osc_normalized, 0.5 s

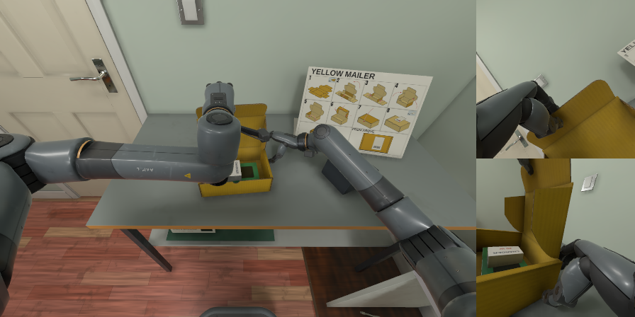R 630 -96 45, -4 58 -81, 69 61 40, 54, tips 17 12 123, 27 82 125, 6 82 124, -16 82 121. L 587 37 266, 67 8 -74, -74 -6 -67, 0, tips 17 -37 123, 24 -50 125, 6 -51 125, -13 -51 122. Base. Head 0 47. Camera 128 0 553, 68 0 -73, 0 -100 0

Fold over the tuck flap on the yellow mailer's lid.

[0.000, 0.000, 0.000, 0.000, 0.000, 0.000, -0.12, 0.000, 0.000, 0.000, 0.000, 0.000, 0.000, 0.000, 0.000, 0.000, 0.000, 0.000, 0.000, -0.102, -0.012, -0.122, 0.047, -0.536, 0.001, 1.00, 0.000, 0.000, 0.000, 0.000, 0.000, 0.000, 0.000, 0.000, 0.000, 0.000, 0.004, -0.007, 0.000, 0.000, 0.000, 0.000, 0.000]
